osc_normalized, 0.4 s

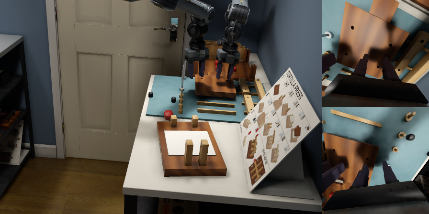R 366 9 106, 4 6 -100, -54 -84 -7, 41. L 451 113 90, -5 -5 -100, 70 71 -7, 42. Base. Camera 1187 -1436 759, -51 74 -45, 80 59 5

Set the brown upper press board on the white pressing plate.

[-0.056, 0.137, 0.052, 0.030, -0.025, -0.159, 0.02, 0.032, 0.090, 0.068, -0.021, 0.032, -0.146, 0.02, 0.000, 0.000, 0.000]
